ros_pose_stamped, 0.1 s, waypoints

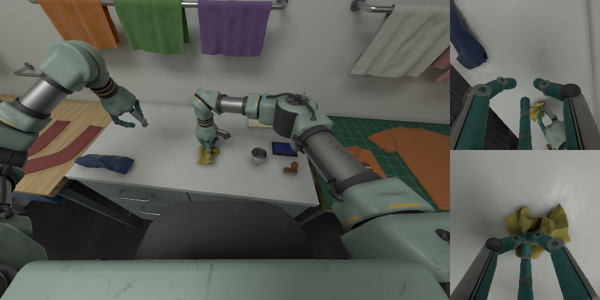R 531 73 444, 0 0 -100, -57 82 0, 2, tips 0 -8 147, 9 5 147, -7 6 147. L 532 323 598, 25 -4 -97, 97 -1 25, 34, tips 0 25 147, 22 -12 146, -22 -12 147. Base. Head 0 52. Camera 102 2 973, 62 0 -79, 0 -100 0
right_pose: {position: {x: 0.5305, y: 0.0729, z: 0.4440}, orientation: {x: 0.296, y: -0.955, z: 0.000, w: 0.000}}
right_gripper: {position: 0.0019}
right_thumb: {thumb_x: 0.0000, thumb_y: -0.0079, thumb_z: 0.1468}
right_index: {index_x: 0.0086, index_y: 0.0053, index_z: 0.1472}
right_middle: {middle_x: -0.0067, middle_y: 0.0059, middle_z: 0.1467}
left_pose: {position: {x: 0.5321, y: 0.3233, z: 0.5983}, orientation: {x: 0.708, y: 0.694, z: 0.076, w: 0.105}}
left_gripper: {position: 0.0340}
left_thumb: {thumb_x: 0.0000, thumb_y: 0.0251, thumb_z: 0.1465}
left_index: {index_x: 0.0219, index_y: -0.0125, index_z: 0.1464}
left_middle: {middle_x: -0.0216, middle_y: -0.0122, middle_z: 0.1466}
base: {forward: 0.0000, left: 0.0000, turn_left: 0.000}
head: {pan: -0.002, tilt: 0.902}

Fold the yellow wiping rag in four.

right_pose: {position: {x: 0.5365, y: 0.0727, z: 0.4416}, orientation: {x: 0.310, y: -0.951, z: -0.002, w: -0.001}}
right_gripper: {position: 0.0104}
right_thumb: {thumb_x: 0.0000, thumb_y: 0.0096, thumb_z: 0.1369}
right_index: {index_x: -0.0130, index_y: -0.0077, index_z: 0.1322}
right_middle: {middle_x: 0.0139, middle_y: -0.0080, middle_z: 0.1316}
left_pose: {position: {x: 0.5321, y: 0.3231, z: 0.5981}, orientation: {x: 0.708, y: 0.694, z: 0.076, w: 0.105}}
left_gripper: {position: 0.0343}
left_thumb: {thumb_x: 0.0000, thumb_y: 0.0249, thumb_z: 0.1465}
left_index: {index_x: 0.0229, index_y: -0.0132, index_z: 0.1466}
left_middle: {middle_x: -0.0226, middle_y: -0.0128, middle_z: 0.1468}
base: {forward: 0.0000, left: 0.0002, turn_left: 0.000}
head: {pan: -0.007, tilt: 0.901}
